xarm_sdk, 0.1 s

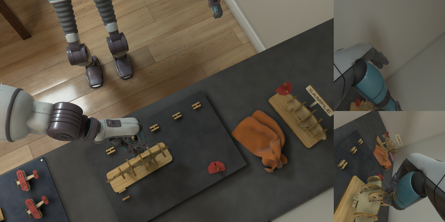R 774 77 990, 56 19 -81, -11 98 15, 0, tips 22 45 154, 25 64 155, 9 56 79. L 567 403 1357, 90 37 -23, 38 -93 0, 119, tips 21 14 152, 30 -130 154, 6 -130 154. Camera 965 112 1984, -28 8 -96, 29 96 0
right.set_servo_cartesian([773.5, 77.0, 989.6, 169.2, 34.6, -179.7])
right.set_gripper_position(0)
right.move_thumb(21.9, 45.0, 153.6)
right.move_index(25.2, 63.8, 154.8)
right.move_middle(9.0, 55.7, 78.6)
left.set_servo_cartesian([566.7, 403.3, 1357.3, -179.9, -76.7, 22.2])
left.set_gripper_position(850)
left.move_thumb(21.4, 13.5, 151.9)
left.move_index(29.9, -129.6, 153.6)
left.move_middle(5.8, -130.1, 154.5)

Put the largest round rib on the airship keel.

right.set_servo_cartesian([773.5, 77.1, 983.2, 169.5, 34.3, -179.3])
right.move_thumb(25.6, 57.0, 150.3)
right.move_index(25.7, 59.6, 153.4)
left.set_servo_cartesian([566.8, 403.4, 1357.3, -179.9, -76.7, 22.2])
left.move_thumb(21.3, 13.5, 151.9)
